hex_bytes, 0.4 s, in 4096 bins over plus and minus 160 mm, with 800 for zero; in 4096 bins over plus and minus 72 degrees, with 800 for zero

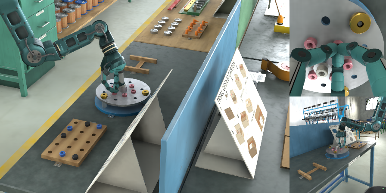R -110 865 1544, 1 100 1, -73 0 69, 0, tips 0 -8 152, 7 4 152, -6 4 152. Base. Camera 940, 1 50 86, 100 -1 0

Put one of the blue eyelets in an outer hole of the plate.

8EF75661E7FF800807CF780077280F88C85281A769855817800800800
